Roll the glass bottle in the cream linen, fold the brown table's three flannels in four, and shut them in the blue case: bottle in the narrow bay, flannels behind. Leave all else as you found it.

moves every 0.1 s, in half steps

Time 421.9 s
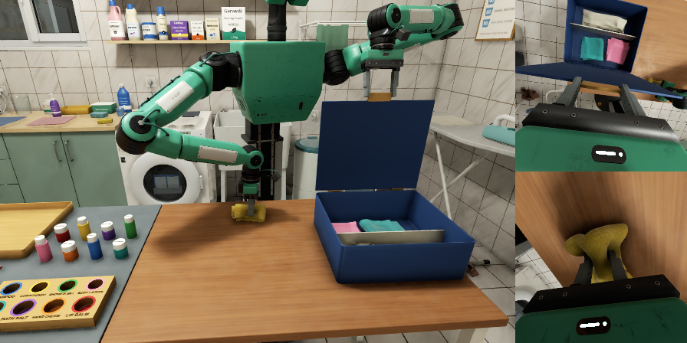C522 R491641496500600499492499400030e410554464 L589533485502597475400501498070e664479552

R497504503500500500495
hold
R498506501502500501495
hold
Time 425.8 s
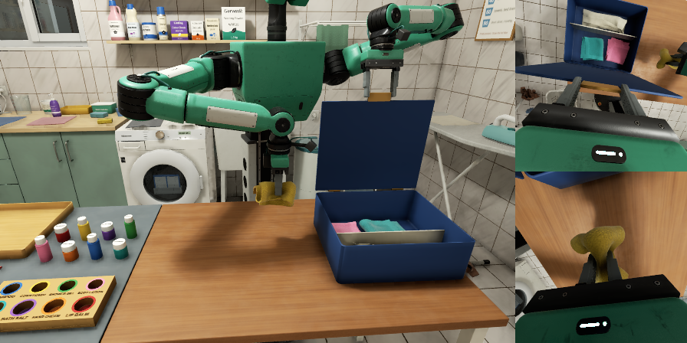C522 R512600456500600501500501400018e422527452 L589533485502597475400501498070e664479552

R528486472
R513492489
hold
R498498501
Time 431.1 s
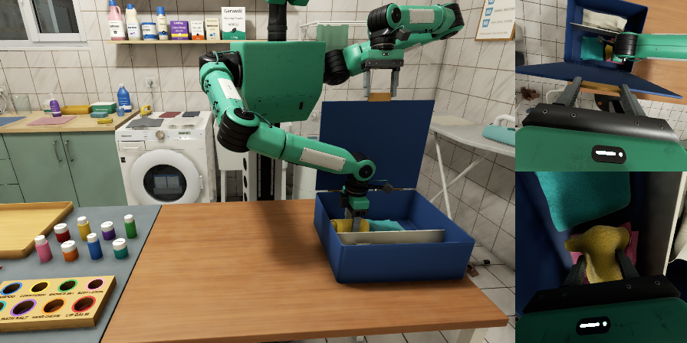C522 R571634458500600500503500400062e483550453 L589533485502597476400501498070e664479552

R498502501500500500526
hold
hold
hold
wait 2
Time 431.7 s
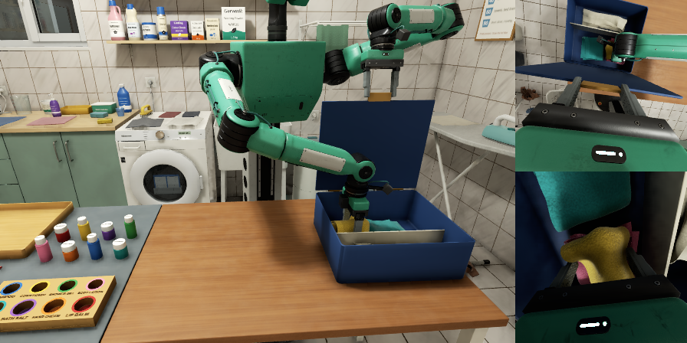C522 R571635458500600500503500400088e483550453 L589533485502597476400501498070e664479552

R489490501498500499500
R481480503
R481472503
R485466502
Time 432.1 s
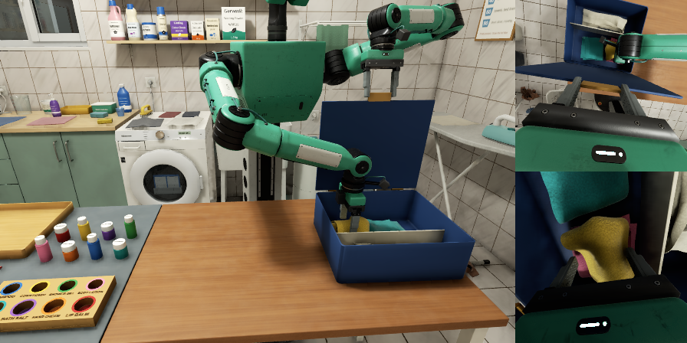C522 R568630458500600499503499400088e480548451 L589533485502597476400501498070e664479552

R487460501
R490456499
R492454500
R494454498
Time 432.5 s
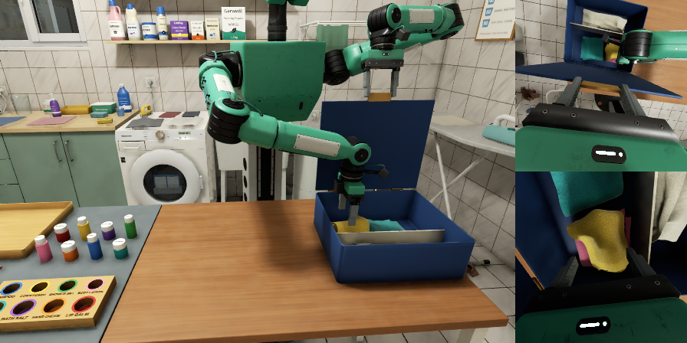C522 R566621458500600499503499400088e477543449 L589533485502597476400501498070e664479552

R496460499
R496472501
R498484499
hold
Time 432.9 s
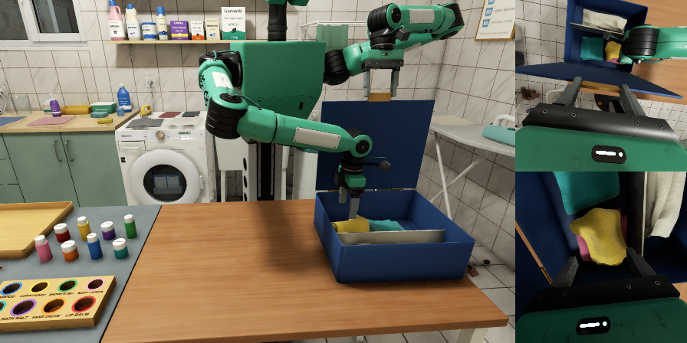C522 R566616458500600500503500400088e476539448 L589533485502597476400501498070e664479552

hold
hold
R494514498500500500495
R491528494
R492532492
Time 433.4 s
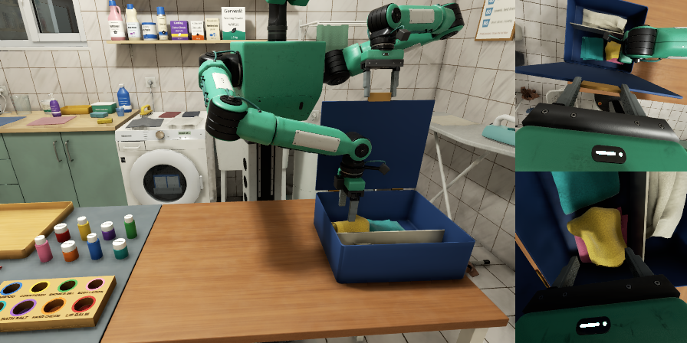C522 R565619457500600500502500400083e476541449 L589533485502597476400501498070e664479552

R493530494500500500495
R493530496
R493530496500500500495
R496518499
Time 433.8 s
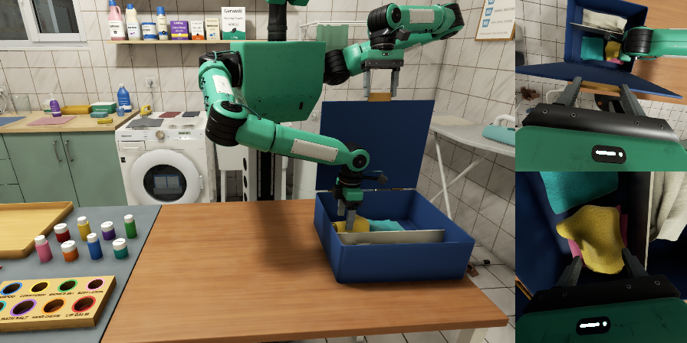C522 R564626455500600500502500400073e476545450 L589533485502597476400501498070e664479552

R498504501501500498495
hold
R498498501500500500495
hold
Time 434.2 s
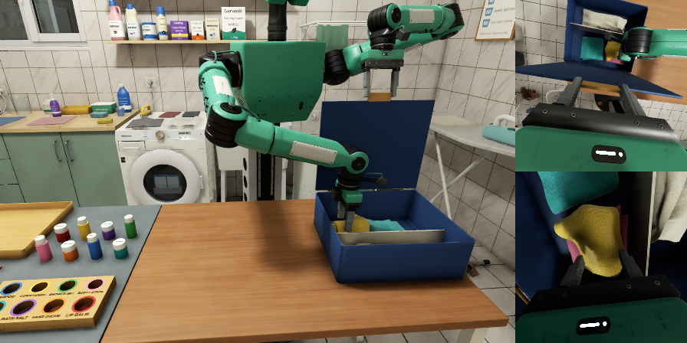C522 R564627455500600500502500400063e475545450 L589533485502597476400501498070e664479552

R498502501500500500495
R498506501
R498510501500500500495
R498512501
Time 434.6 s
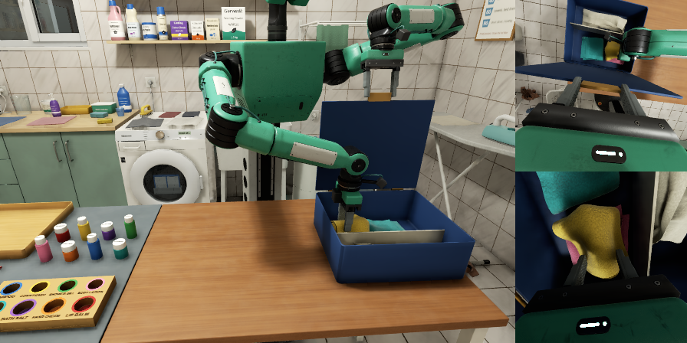C522 R564629455500600500502500400053e476546450 L589533485502597476400501498070e664479552

R498514501498500499495
R499514502
R499512504500500500495
R497512503
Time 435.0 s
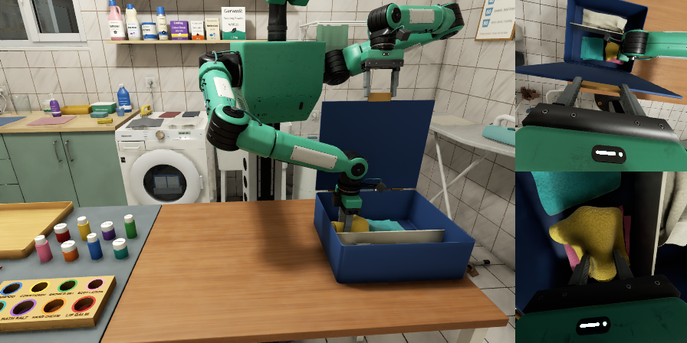C522 R564632455500600500503500400043e476548451 L589533485502597476400501498070e664479552

R498512501500500500495
R498508501
R498504501500500500495
hold
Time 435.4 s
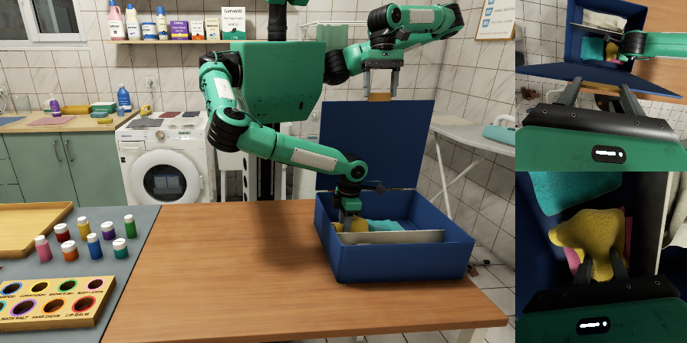C522 R564634455500600500503500400033e477549451 L589533485502597476400501498070e664479552

R496502501500500500495
hold
R495502503500502500495
hold
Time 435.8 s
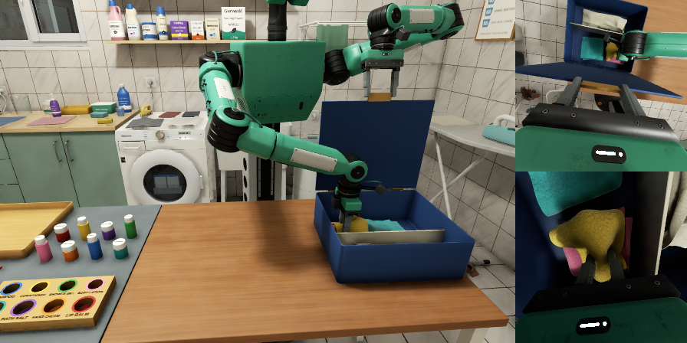C522 R564634455500600500502500400025e477549451 L589533485502597476400501498070e664479552

R496500501500500500495
hold
R496502501500500500495
hold
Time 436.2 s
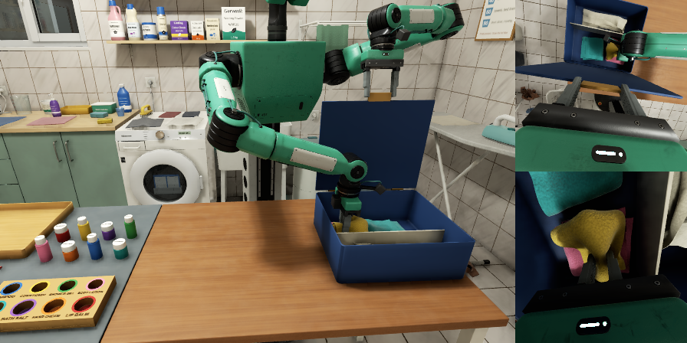C522 R564634456500600500503500400020e476549451 L589533485502597476400501498070e664479552

R496502499500500500495
hold
hold
R496504501
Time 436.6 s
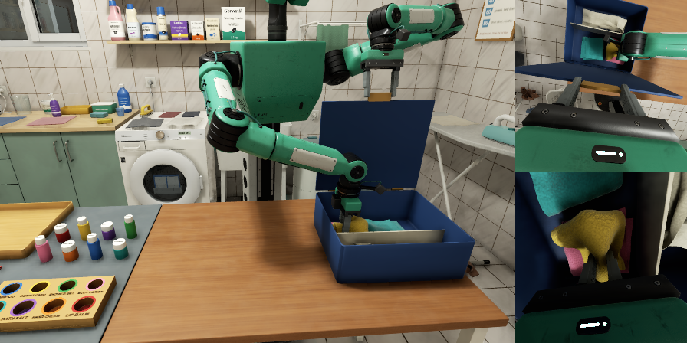C522 R564634455500600500503500400019e476549451 L589533485502597476400501498070e664479552

R496504501499502502495
hold
R496500499500500500504
hold
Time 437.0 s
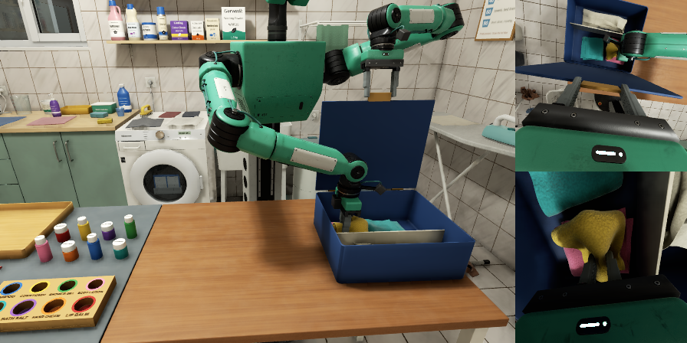C522 R564634455500600500503500400018e477549451 L589533485502597476400501498070e664479552

hold
R496502501500502500540
R496504501500502500540
R494504500500500500540
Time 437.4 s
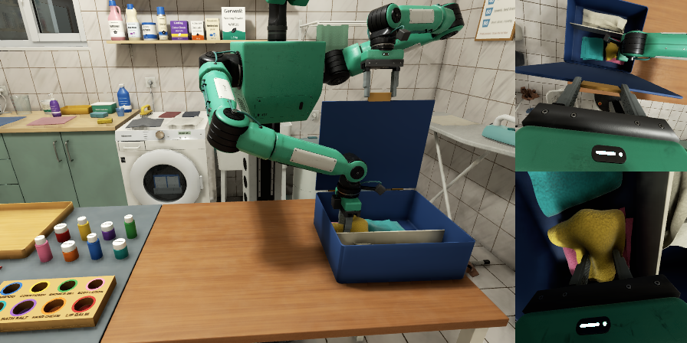C522 R564634455500600500502500400051e476549451 L589533485502597476400501498070e664479552

R496502501499500502540
R498498501500500500526
hold
R498498499500500500500
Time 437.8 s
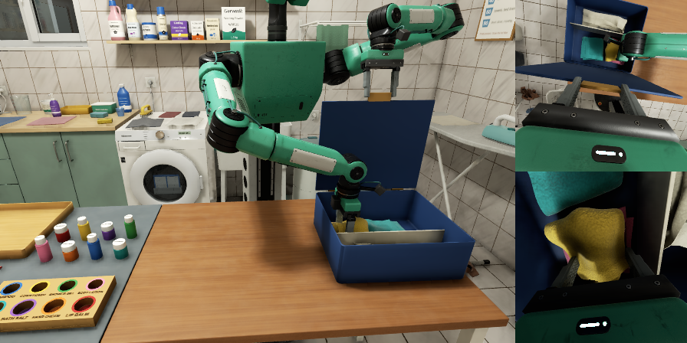C522 R564634455500600500502500400084e476549451 L589533485502597476400501498070e664479552

R498500499
R498502501
hold
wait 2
R498500501
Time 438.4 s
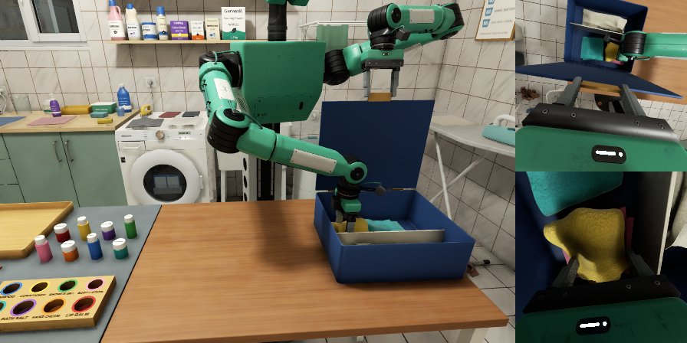C522 R564635455500600500502500400084e476549451 L589533485502597476400501498070e664479552

R498504501
R498506501
R498504501
hold
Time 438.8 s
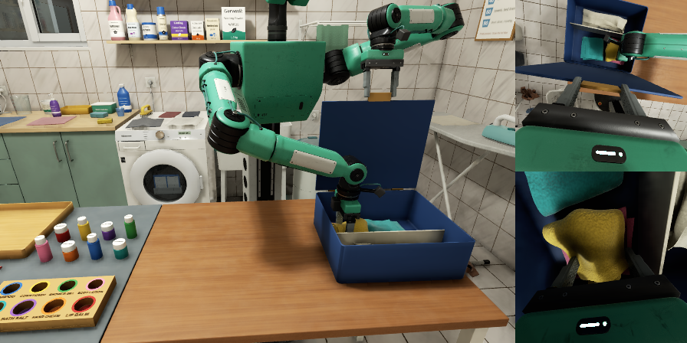C522 R564636455500600500502500400084e477550451 L589533485502597476400501498070e664479552

hold
R498500501
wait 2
R498500506500500500522
R498502508
R497502510
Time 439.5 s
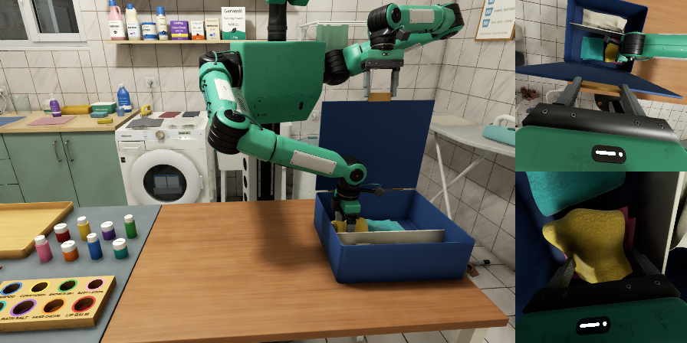C522 R564636456500600500502500400105e477550452 L589533485502597476400501498070e664479552

R497500510
R498498506
hold
hold
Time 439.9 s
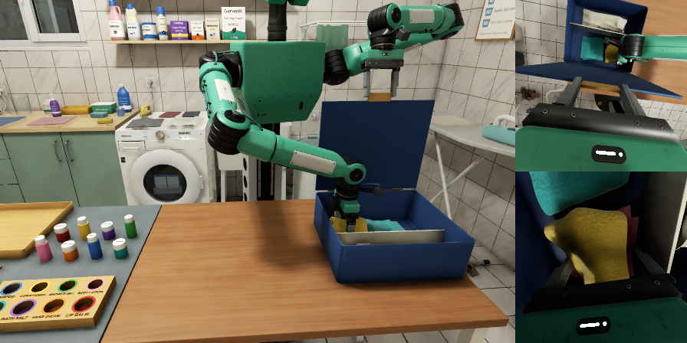C522 R564637457500600500502500400106e477551452 L589533485502597476400501498070e664479552

hold
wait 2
R496486501
R494472500
R494462500498500499500
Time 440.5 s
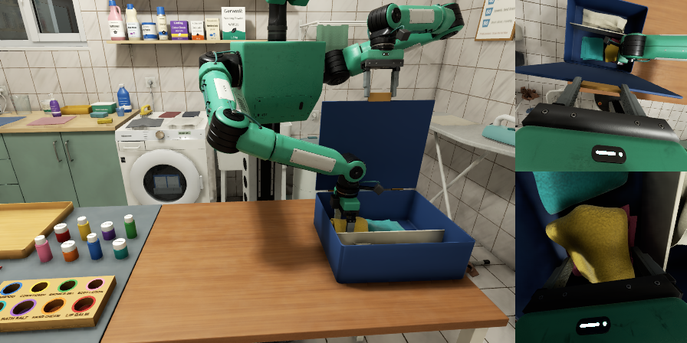C522 R564634457500600500502500400106e476549451 L589533485502597476400501498070e664479552

R494456500
R494452500
R496450501
R496452499
